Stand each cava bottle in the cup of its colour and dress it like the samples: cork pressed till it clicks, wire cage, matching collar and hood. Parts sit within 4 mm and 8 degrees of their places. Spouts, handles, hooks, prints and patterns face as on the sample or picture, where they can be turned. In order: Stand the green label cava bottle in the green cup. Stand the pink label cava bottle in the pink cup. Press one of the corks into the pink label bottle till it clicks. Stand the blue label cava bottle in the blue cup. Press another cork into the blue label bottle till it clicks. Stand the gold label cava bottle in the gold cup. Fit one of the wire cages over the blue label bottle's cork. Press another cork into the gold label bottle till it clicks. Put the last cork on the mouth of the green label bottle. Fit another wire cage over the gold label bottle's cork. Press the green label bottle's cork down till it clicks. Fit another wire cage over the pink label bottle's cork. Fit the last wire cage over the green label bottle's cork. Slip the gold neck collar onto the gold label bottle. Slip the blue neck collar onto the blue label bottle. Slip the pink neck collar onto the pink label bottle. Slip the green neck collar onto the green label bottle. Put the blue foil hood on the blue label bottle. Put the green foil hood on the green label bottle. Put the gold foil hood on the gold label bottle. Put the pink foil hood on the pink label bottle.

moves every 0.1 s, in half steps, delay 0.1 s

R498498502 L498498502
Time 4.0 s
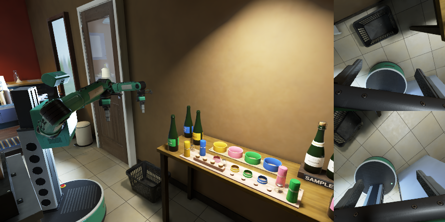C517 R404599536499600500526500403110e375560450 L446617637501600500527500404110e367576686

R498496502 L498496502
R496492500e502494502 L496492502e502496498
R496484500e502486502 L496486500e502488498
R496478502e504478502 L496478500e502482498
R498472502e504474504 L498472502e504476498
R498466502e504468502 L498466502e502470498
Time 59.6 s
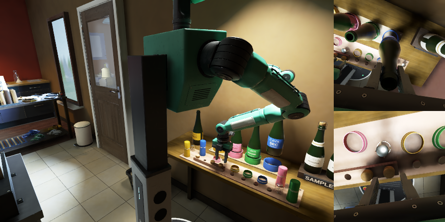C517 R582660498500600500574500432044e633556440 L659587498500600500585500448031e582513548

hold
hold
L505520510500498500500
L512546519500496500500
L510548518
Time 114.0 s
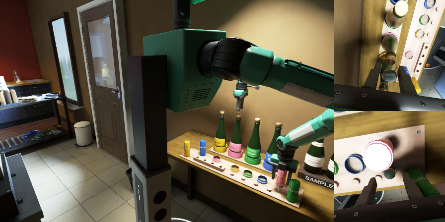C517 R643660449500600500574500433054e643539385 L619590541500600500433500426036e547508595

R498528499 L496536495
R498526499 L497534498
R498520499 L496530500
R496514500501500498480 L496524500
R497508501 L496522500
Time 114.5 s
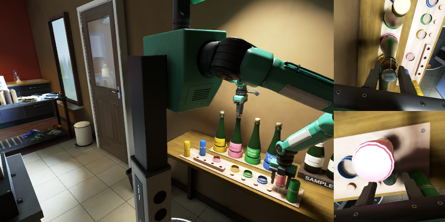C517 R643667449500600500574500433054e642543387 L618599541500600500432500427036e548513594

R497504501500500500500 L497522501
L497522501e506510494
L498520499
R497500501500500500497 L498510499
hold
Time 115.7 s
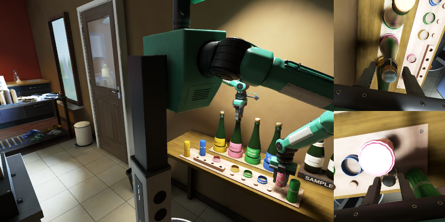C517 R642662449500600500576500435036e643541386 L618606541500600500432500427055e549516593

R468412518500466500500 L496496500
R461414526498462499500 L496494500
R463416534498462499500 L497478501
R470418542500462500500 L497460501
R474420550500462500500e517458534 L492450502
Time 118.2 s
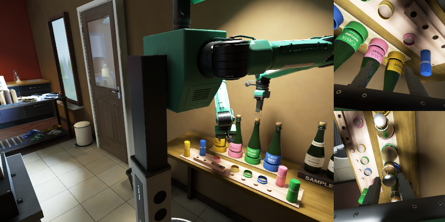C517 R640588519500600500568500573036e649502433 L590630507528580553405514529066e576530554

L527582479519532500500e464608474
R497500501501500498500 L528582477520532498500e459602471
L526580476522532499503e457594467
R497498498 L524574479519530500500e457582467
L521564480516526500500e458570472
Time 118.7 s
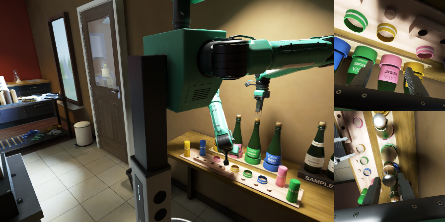C517 R640588520500600500568500574036e649502433 L598652500544569557418505557069e567559545

L515548486512520500500e465554481
L510532492507514500500e471538490
L504516500e484518500
L499504502500502500500e495506501
hold
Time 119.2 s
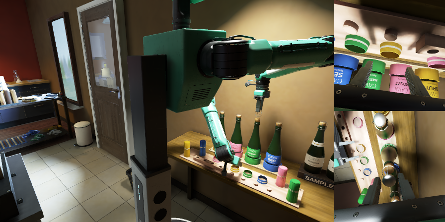C517 R640587519500600500568500573036e649502433 L601662498552564556426500567069e559571539

R497498501
R497500501 L501500503
R497514498 L508514510e486514503
R497530498 L514528515e472528504
R498534499 L511540513e464536497
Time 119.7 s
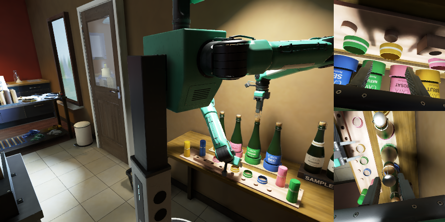C517 R640590519500600500568500574036e649502433 L603664499552564556426500567069e558573540

R497530501 L502544508e462538489
R496528500 L497536501e468532488
R496524500500500500500 L498524499501500498481e478522489
R498522499 L498514499
R498524499
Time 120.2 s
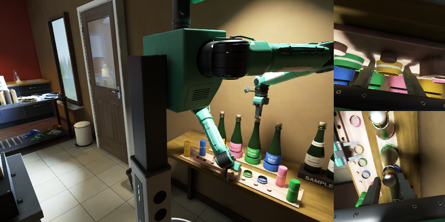C517 R640598519500600500568500574036e649507434 L604673500552564557426500568051e549581538

R499522502 L495508504
R499518502
R499510502
R497502501
R497502501
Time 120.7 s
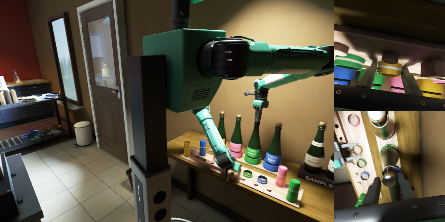C517 R640602519500600500568500573036e648511435 L604673500553563557426500567050e549582537

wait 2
R497502501500500500520 L494488506
L493464508
R497500501 L498432515
L493412526
L490402536
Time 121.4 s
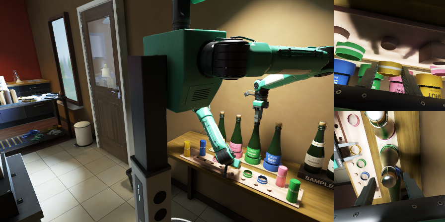C517 R641603519500600500568500573056e648511435 L604666501552564557426500567050e550579543

R496494500 L490400543500500500500e514444577
R497478501 L492400549
R499462497 L491400550
R499460490501498498500 L488400551
R501464479500494496500e506474483 L488398551
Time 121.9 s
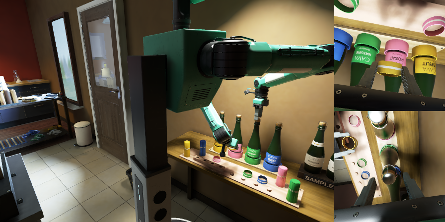C517 R640599519500600500568500574056e649509434 L601640513552565556426500568050e553565563

R506480459499484490500e506474471 L490400552e494462536
R512496442500474484503e510478457 L490402552e491434565
R511514432501470479500 L486402554
R509522435501470479500 L489400554
R501538440501470479500 L484412549
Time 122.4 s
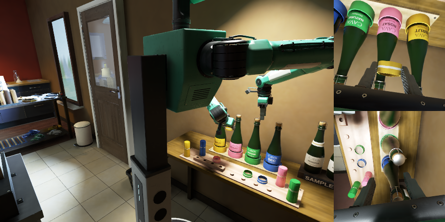C517 R643595508511599502554492584059e651502424 L599613527552564556427500568050e550548581

R499544448501468479500 L484420549
R496548453501468479500 L485438547
R494550456501470479503 L490454552
R490552459501470479500 L495468570
R489554463501470479500e500550472 L502478585
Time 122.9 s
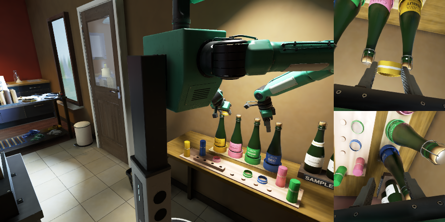C517 R643608494529595508525484596062e652506415 L595594540552564556426500568050e541534595

R487556467501468479500e497568466 L505488585
R486558468501468479500e494574464 L506492571
R488558469501470479500e491570464 L505496550
R487556471503470479503e487570464 L505498531
R484558472503470479500e484570460 L502498515
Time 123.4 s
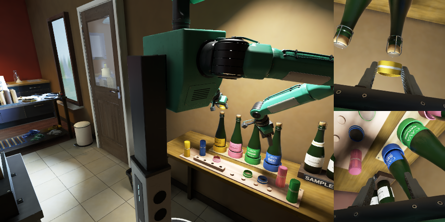C517 R640623485542589519493482598062e651522406 L597591560552564556426500568050e527524606

R484558472502470480500e480570460
R485558475501468479500e477566460
R485558475502468478500e474564458
R482558475503470479500e475556468
R482556475502470480503e473552467
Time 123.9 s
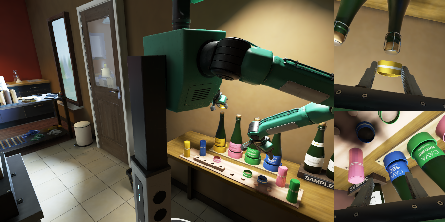C517 R636640478551579534462486591065e645540395 L597591562552564556426500568050e525523606

R482556475501468479500e467556459
R482558475502468478500e466554463
R482558475502470480500
R483550478501472482500e474538482
R485540482502478485500e472534476
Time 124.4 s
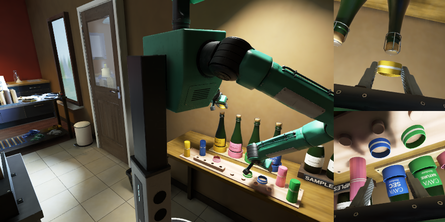C517 R632656471553569550435495576068e637554387 L597591562552564556426500568050e525524606

R489528487502486489500e479526485
R494512494e490512494
R497502498501498498500
hold
R500498500
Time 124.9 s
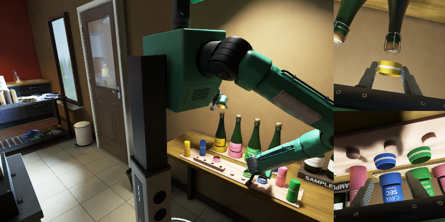C517 R630662468552564557426500568068e633559383 L597591562552564557426500568050e525523606

hold
hold
hold
R500498500 L497498498
hold
hold
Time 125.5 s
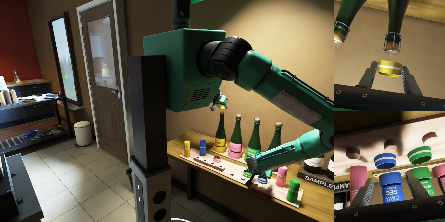C517 R630662468552564557426500568068e633559383 L597591562552564556426500568050e525524606

L498498499
hold
R505504503 L498508499
R514516511 L497524498
R518530513 L497540498
R512538512 L497552498e510522492
R506536506 L497568498
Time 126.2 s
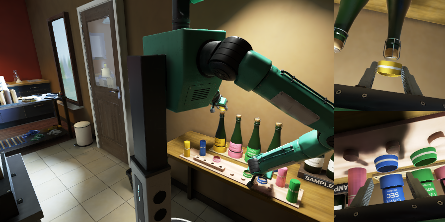C517 R633666470552564557426500568068e632561385 L597596562552564556426500568050e526526605

R499528502 L497584498
R499518497498500499481 L497594498
R498508499 L497590501
R498502499500500500500 L496578500
L497562498
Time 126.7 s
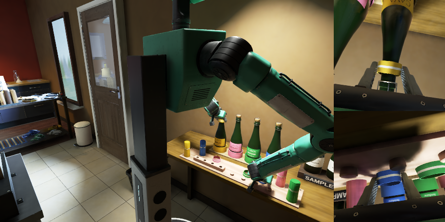C517 R634673471552564556426500568049e630565388 L597618562552564557426500567050e528538601

L498544499
L498532499e508512491
L498520499500500500519
L498514499
R497488501 L498510499
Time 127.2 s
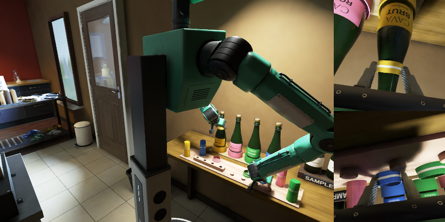C517 R634673470552564556426500568049e630565388 L597630562552564557426500567054e529544598

R497468501
R502440504e523464488
R507416511e532448486
R509400520e533440485 L493492496
R513392524e532438486 L485484486
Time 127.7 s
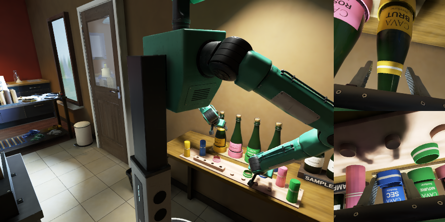C517 R635661472552564556426500568049e634558385 L597631561552564557426500567069e529545597

R516390528e531436491 L477488472
R515390530 L471504459
R515390530 L469528444
R516390531 L468552434
R519392530 L468568429
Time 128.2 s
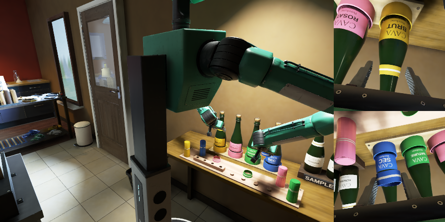C517 R639632479552564556427500568049e642541382 L592632553552564557426500567069e530550594

R517392529e521434503 L468574429
R517396526e520430505 L470574433
R521400524 L471574436
R521414520 L474568442
R519430511 L477558449e507544450
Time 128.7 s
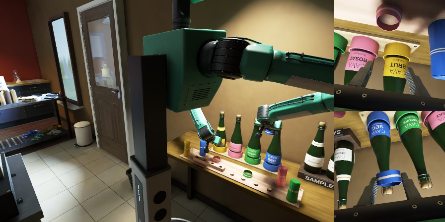C517 R644604487552564556427500568049e647524382 L584652535552564557426500567069e533568579

R529448518 L483542462
R547464531 L488528474
R557476541 L492518486
R555486548
R544492543
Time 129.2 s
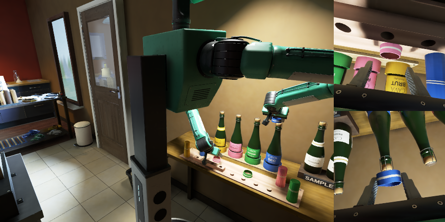C517 R655592494552564556427499568049e649515384 L580663525552564557426500567069e534576569

R531496530
R517496518 L497498498
hold
hold
hold
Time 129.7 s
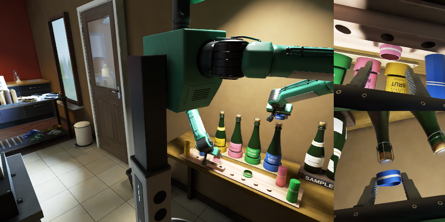C517 R663591501552564556427499568049e650513389 L580663525552564557426500567069e534577569

hold
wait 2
R496500500 L498498503
hold
L499500502
hold
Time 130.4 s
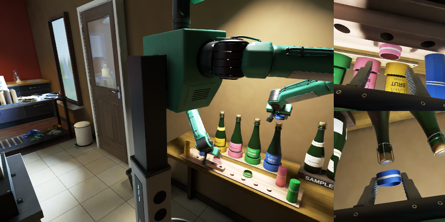C517 R663591501552564556427499568049e650513389 L580663525552564557426500567069e534576569

hold
R499516502 L506510509
R501534503 L516522517
R501548503 L516532517
R500556500e499534518 L508534510
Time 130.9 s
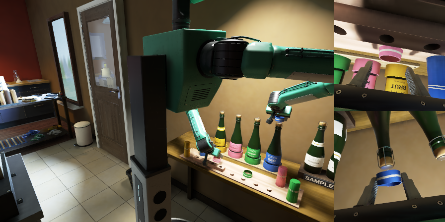C517 R663595501552564556427499568049e650516390 L582666527552564557426500567069e534577569

R498574499e497544521 L502528504
R497588501 L499518502500502500480
R496592500 L497512501
R496586500
R497568501 L498502499
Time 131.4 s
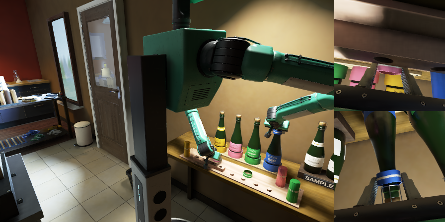C517 R664616501552564556427500568049e648529395 L584672529552564556427500568049e533579566

R497552501
R497534501
R496524500500500500520 L497498501
R496516500
R497512501 L497496501
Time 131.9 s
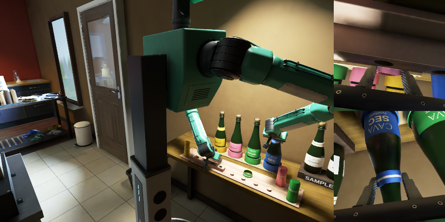C517 R664629501552564556427500568055e646538397 L584673528552564556427500568049e533579566

L499478502
R498500499 L499456502
L504428505
R497496498 L511408509e518454544
R489488491 L517396515e520446547
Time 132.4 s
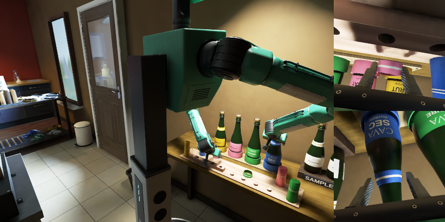C517 R663631501552564556427500568069e646540398 L584664529552564556427500568049e534575570

R480482483 L520392517e516444547
R465490477 L521388520e513442545
R449506472 L521390520e513442541
R433528469e488528488 L521390520e512440538
R425546469e483540494 L522392518500498500500e510442534
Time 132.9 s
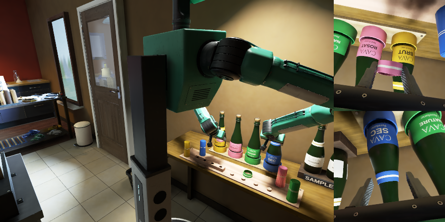C517 R656630496552564556427500568069e645540393 L589635533552564556427500568049e538560583

R422556471e478552498 L525392517e512440531
R422562474e474556501 L526394516
R422564474e472558504 L526398511
R422564474e469556505 L526404507
R426560476e468554506 L525422501
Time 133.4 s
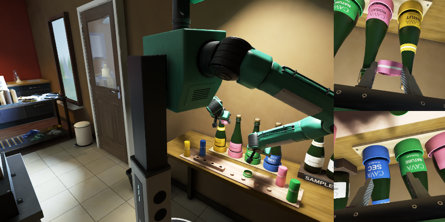C517 R636645489552564556426500568069e639553392 L596607537552565556426500568049e541544591

R431556479e470550507 L528442496
R441550481 L545460499
R451540484 L563470508
R465528488 L569480518
R476518490 L563490524
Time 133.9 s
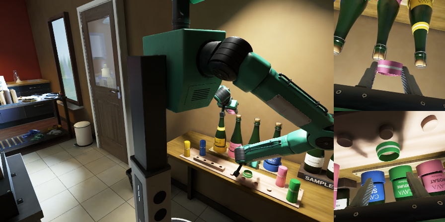C517 R619660483552564556426500568069e631566393 L608592538551565557426500568049e546536591

R486508496 L548494522
L528496515
L512498507
hold
hold
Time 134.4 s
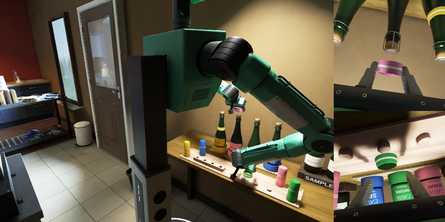C517 R616663482552564556426500568069e629569393 L619591543551565557426500567049e548533591

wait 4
L497498498
hold
hold
hold
L498516499
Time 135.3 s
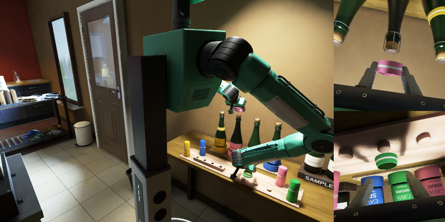C517 R616663482552564556426500568069e629568393 L619591542552564556426500568049e548533591

L500534500
L500548500
R499500502 L500558500
R505512508 L498578499
R513524513 L498590499
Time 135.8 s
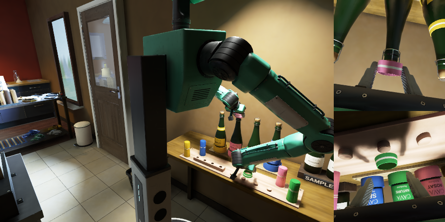C517 R617663482552564556426500568069e629568394 L620603542552564557426500567049e547538589

R513534513 L497592498
R508536507 L497586498e499538478
R501530503 L496572500
R498522499500500500480 L497554501
R498512499 L498538499
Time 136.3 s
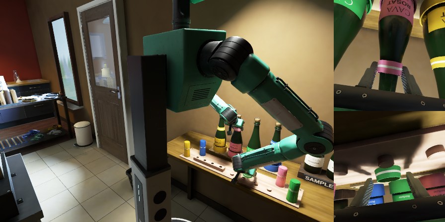C517 R619672485552564556426500568068e626572397 L620626542551564557426500567049e547550583

R497504501 L497526498498500499519
L497518498
R499500502 L497514501
hold
hold
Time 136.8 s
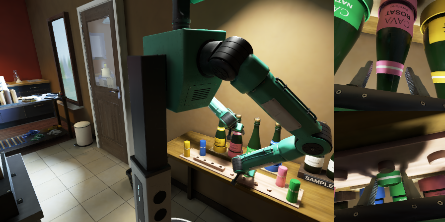C517 R619673485552564556426500568049e625573398 L620632542552564556426500567069e546554581

hold
R498494499 L495496497
R498478499 L486486489
R500456500e522476495 L472476481
R502428508e532462494 L446476481502494501500
R506406518e535454493 L418486488502486501496
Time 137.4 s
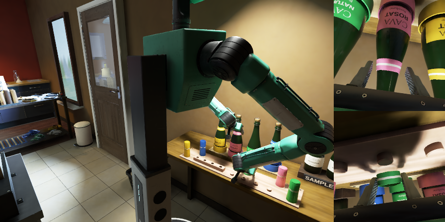C517 R619669485552564556426500568049e627571397 L617629540552565556426501568069e546553581

R507394527e535450496 L398504499500482500500
R507392530e535450500 L388518507500482500493
R510390534e534450506 L383528511500480500500
R512392535e532450510 L387532513501478498500
R511392537e531448514 L390536513501480498500
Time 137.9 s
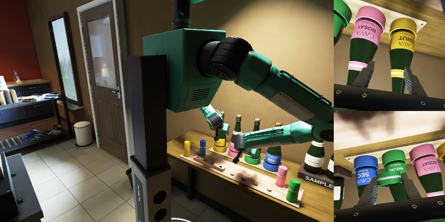C517 R622641492552564556426500568049e637558396 L591631540542565563417500556062e536560585

R512392535 L396536510500482500496
R512392535 L408532510502484501500
R511394532 L423526507502486501500
R514398532 L446520505500490500500
R514406527 L466514503500492500500e488506500
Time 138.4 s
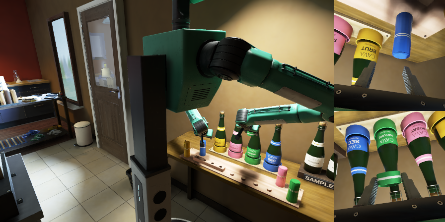C517 R625612501552565556426500568049e644544399 L565640543532564570409500542058e522568586

R514424520 L481506500
R517440518
R529456529
R541470544e510466530
R548482552e508472533
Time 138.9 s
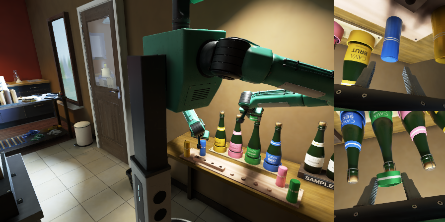C517 R631594509552565556427500568049e648533402 L560642543529564571408500538058e520569585

R545488553
R533494541
R521498527
R510498511
hold
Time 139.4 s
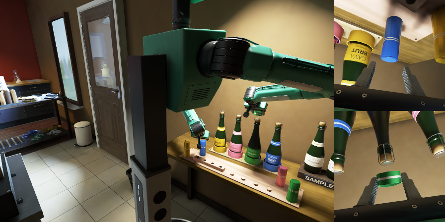C517 R642591521552565556427500568049e650528410 L560642543529564571408500538058e520569585

R498498499
hold
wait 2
L500498500
R498498496
hold
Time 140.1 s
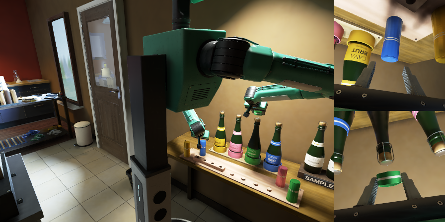C517 R642591521552564556427499568049e650528410 L560642543529564571408500538058e520569585

hold
hold
R498516499 L504506512
R497536498 L511516525500500500497
R497550498 L513526529
R496556500 L510532522500500500497
